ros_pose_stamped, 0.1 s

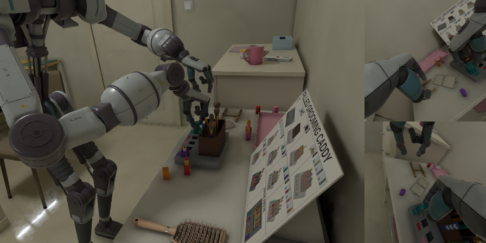R 606 84 79, -2 1 -100, 71 70 -1, 6, tips 21 39 152, 24 75 155, 9 56 78. L 592 268 153, 22 -4 -97, -96 17 -23, 18, tips 21 -31 153, 23 -84 154, 9 -54 93. Base. Camera 864 -794 528, -31 84 -44, 95 31 -7
right_pose: {position: {x: 0.6057, y: 0.0841, z: 0.0794}, orientation: {x: -0.384, y: -0.923, z: 0.000, w: 0.010}}
right_gripper: {position: 0.0058}
right_thumb: {thumb_x: 0.0206, thumb_y: 0.0392, thumb_z: 0.1524}
right_index: {index_x: 0.0238, index_y: 0.0750, index_z: 0.1545}
right_middle: {middle_x: 0.0088, middle_y: 0.0558, middle_z: 0.0784}
left_pose: {position: {x: 0.5922, y: 0.2677, z: 0.1534}, orientation: {x: -0.637, y: 0.763, z: -0.088, w: 0.072}}
left_gripper: {position: 0.0180}
left_thumb: {thumb_x: 0.0212, thumb_y: -0.0309, thumb_z: 0.1529}
left_index: {index_x: 0.0226, index_y: -0.0844, index_z: 0.1543}
left_middle: {middle_x: 0.0089, middle_y: -0.0540, middle_z: 0.0927}
base: {forward: 0.0000, left: 0.0000, turn_left: 0.000}

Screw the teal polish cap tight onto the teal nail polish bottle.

right_pose: {position: {x: 0.6055, y: 0.0850, z: 0.0785}, orientation: {x: -0.585, y: -0.811, z: 0.001, w: 0.002}}
right_gripper: {position: 0.0000}
right_thumb: {thumb_x: 0.0227, thumb_y: 0.0482, thumb_z: 0.1501}
right_index: {index_x: 0.0250, index_y: 0.0659, index_z: 0.1519}
right_middle: {middle_x: 0.0088, middle_y: 0.0558, middle_z: 0.0783}
left_pose: {position: {x: 0.5925, y: 0.2680, z: 0.1534}, orientation: {x: -0.637, y: 0.762, z: -0.088, w: 0.072}}
left_thumb: {thumb_x: 0.0214, thumb_y: -0.0301, thumb_z: 0.1529}
left_index: {index_x: 0.0221, index_y: -0.0842, index_z: 0.1543}
left_middle: {middle_x: 0.0089, middle_y: -0.0541, middle_z: 0.0922}
base: {forward: 0.0001, left: 0.0002, turn_left: 0.000}
